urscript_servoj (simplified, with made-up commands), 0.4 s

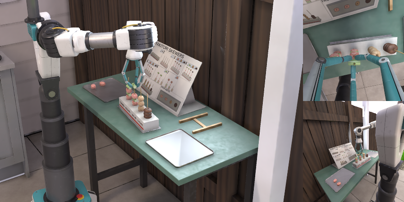R joints 103 44 -109 114 -85 77 13, 413 -118 166, 0 0 -100, -57 -82 0, 15, tips 0 -11 198, 10 5 198, -17 9 200. Torso joints 468. Base. Camera -357 -2137 1156, 35 82 -45, 92 -40 -1
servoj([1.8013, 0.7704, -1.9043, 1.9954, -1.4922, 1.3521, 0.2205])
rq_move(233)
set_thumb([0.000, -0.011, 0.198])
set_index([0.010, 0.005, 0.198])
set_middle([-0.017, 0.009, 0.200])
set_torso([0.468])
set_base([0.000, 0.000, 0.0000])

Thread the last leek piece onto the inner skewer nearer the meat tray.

servoj([1.7725, 0.7575, -1.9591, 1.9883, -1.5416, 1.2868, 0.2300])
rq_move(255)
set_thumb([0.000, -0.010, 0.198])
set_index([0.007, 0.007, 0.198])
set_middle([-0.005, 0.003, 0.195])
set_torso([0.464])
set_base([0.000, 0.000, 0.0001])
